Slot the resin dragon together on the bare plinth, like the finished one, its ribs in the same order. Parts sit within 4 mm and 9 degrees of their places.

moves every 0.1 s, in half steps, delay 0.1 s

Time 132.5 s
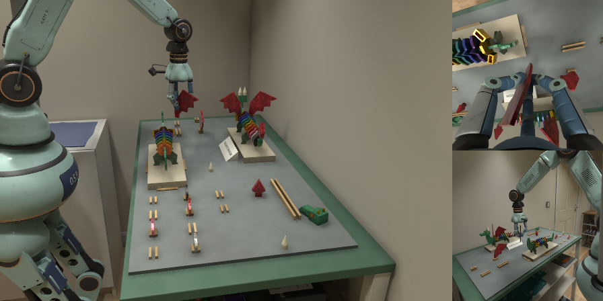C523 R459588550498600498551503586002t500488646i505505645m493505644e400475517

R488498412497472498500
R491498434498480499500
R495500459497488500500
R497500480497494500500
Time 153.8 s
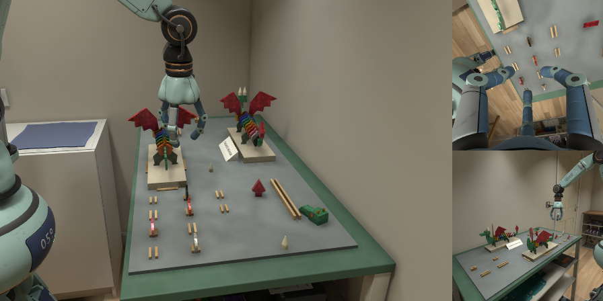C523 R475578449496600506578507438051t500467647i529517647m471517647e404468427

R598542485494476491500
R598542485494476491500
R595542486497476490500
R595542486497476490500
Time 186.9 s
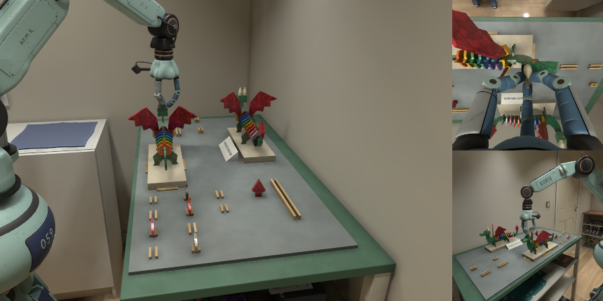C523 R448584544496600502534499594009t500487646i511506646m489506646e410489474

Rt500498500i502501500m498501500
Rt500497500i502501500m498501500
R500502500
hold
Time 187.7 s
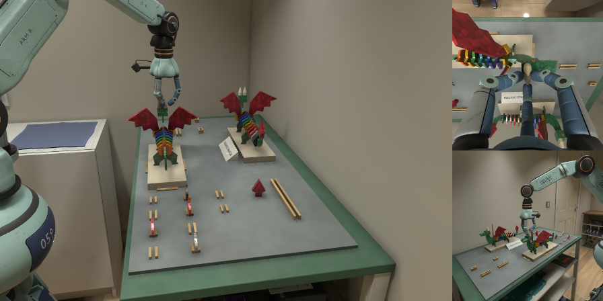C523 R449581544496600503534499594017t500484646i514508646m486508646e409488473

R508446469498516499500m497502500
R520468433498522499500
R529488407500526500500
R530496398500526500500
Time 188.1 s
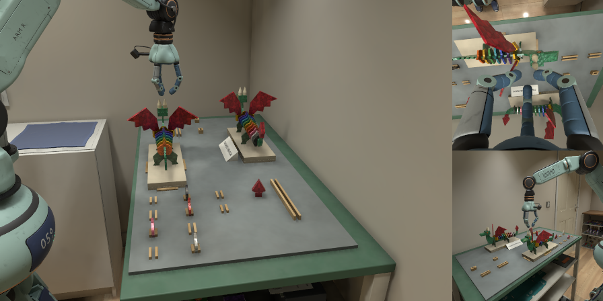C523 R451571537497600503544499590025t500479647i517510647m482510646e407482466

R530500395498524499500
R530500398498524499500
R530500398497526500500
R530500398497524500500
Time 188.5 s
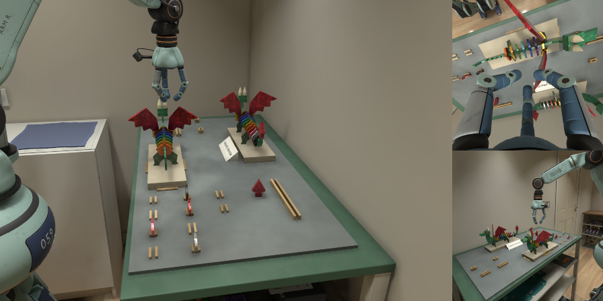C523 R457571515498600503561498579025t500479647i518510647m482510646e406474452

R532502397498524499500
R530504398498524499500
R530512398496526499500
R529524400496528499500
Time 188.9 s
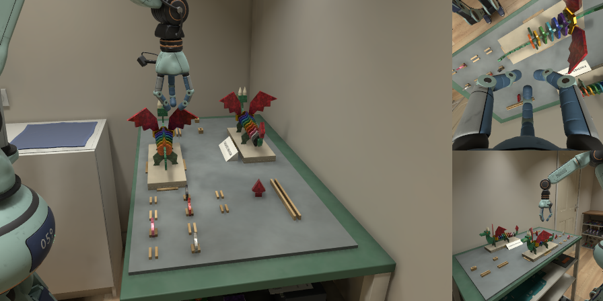C523 R464571492499600503574499567025t500479647i518510647m482510646e404470441

R528536404498528499500
R526548410498526499500
R525560419497526500500
R522572427497526500500
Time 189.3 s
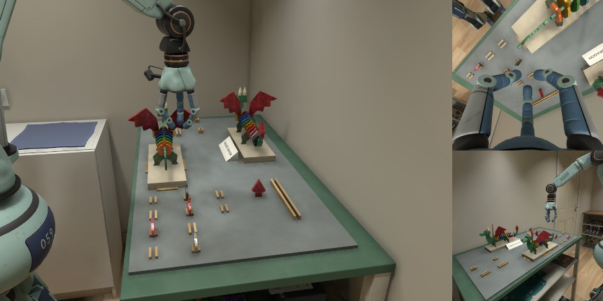C523 R469578471499600503586499550025t500479647i518510647m482510646e405469435

R520578433497524498500
R520582433497524498500
R519580437498524499500
R517576443498522499500
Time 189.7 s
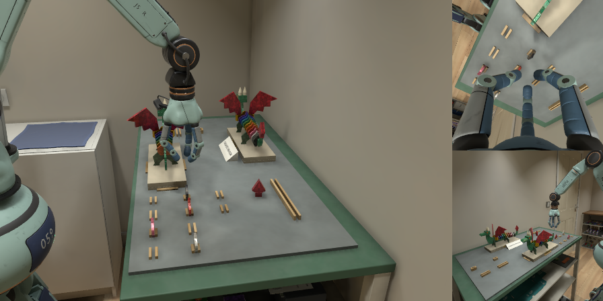C523 R474595456500600501594500533025t500479647i518510647m482510646e414473434

R513564452498518499500
R511542468498514499500
R506524482
hold
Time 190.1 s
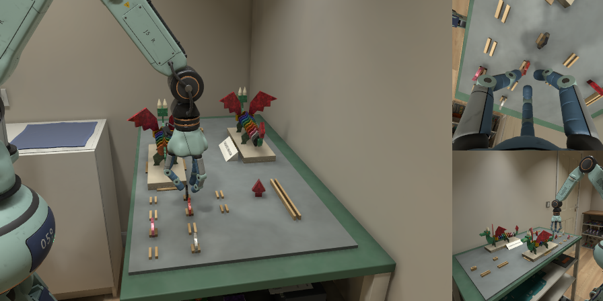C523 R477609446500600500598500519025t500479647i518510647m482510646e424479432

R501500498
R500500500500502500500
R500500500
R500500500500500500500
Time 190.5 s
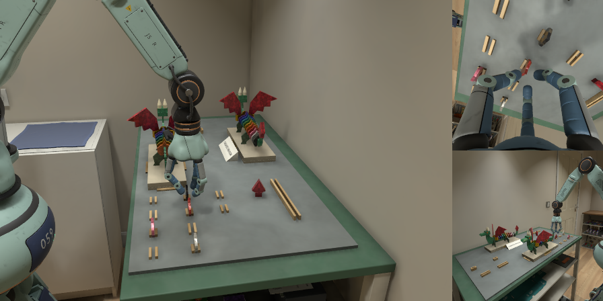C523 R477610445500600500598500518025t500479647i518510647m482510646e424479432

hold
hold
R500510497
R501524496499500502500
R500532497
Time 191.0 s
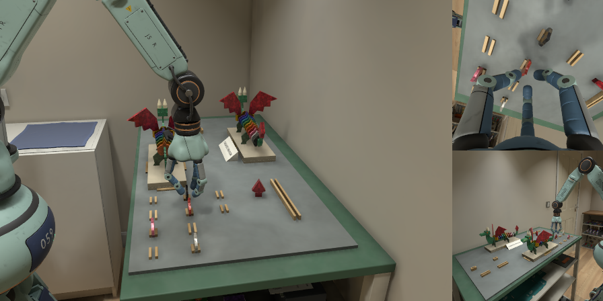C523 R477611444500600500598500518025t500479647i518510647m482510646e425480432

R500534500
R500530500
R500524500
R500514500
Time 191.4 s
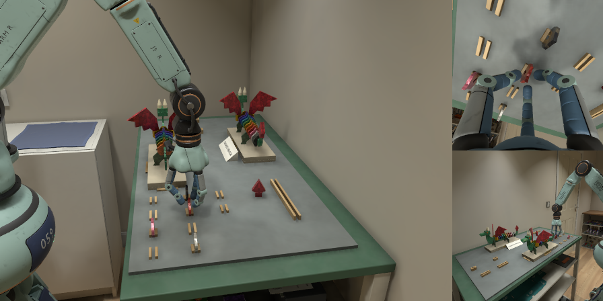C523 R477618444499600500598501518025t500479647i518510647m482510646e430483433

hold
hold
Rt500505500i496497500m504498500
hold
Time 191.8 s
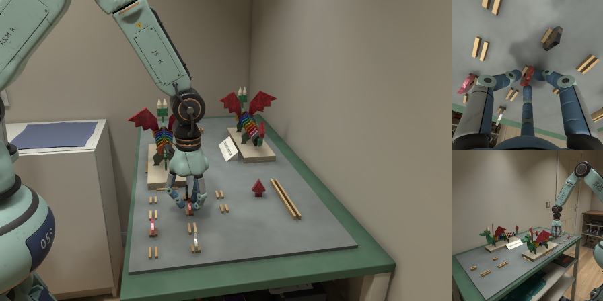C523 R477619444499600500598501518025t500479647i518510647m482510646e431484433

Rt500506500i495497500m504498500
Rt500506500i495497500m504498500
Rt500505500i495498500m504498500
Rt500506500i495497500m504498500
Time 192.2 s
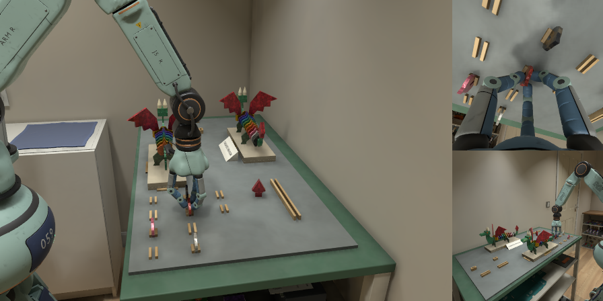C523 R477619444499600500598501518013t500487647i512507647m487508647e431484433

Rt500500499i499500499m504497500
Rm504497500
Rm505496500
Rt500503499i498498499m501498499
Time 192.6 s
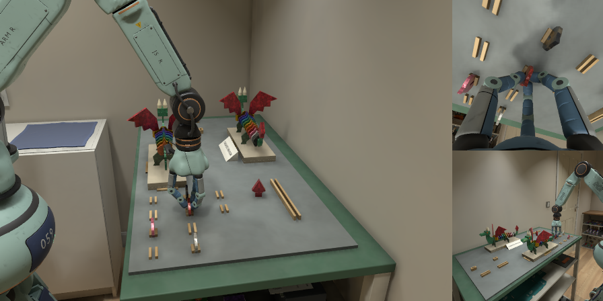C523 R477619444499600500598501518009t500486647i511507647m490506647e431484433

Rt500508497i493495497m506496496
Rt500512495i488492493m510493492
Rt500513493i486491491m513491490
Ri489491493m511491492
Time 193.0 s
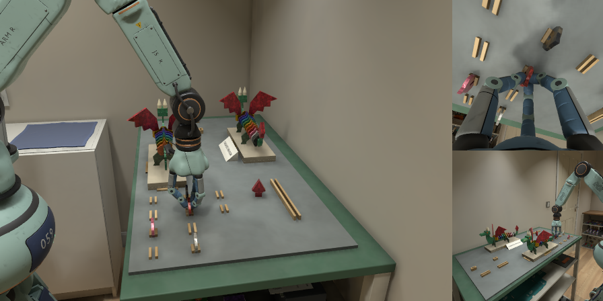C523 R477619444499600500598501518004t500488646i507506645m493506645e431484433

R500496500t500513494m510491493
R500482500500498500500t500512494
R499468504500496500500i491491493m510490493
R495460514500486500500
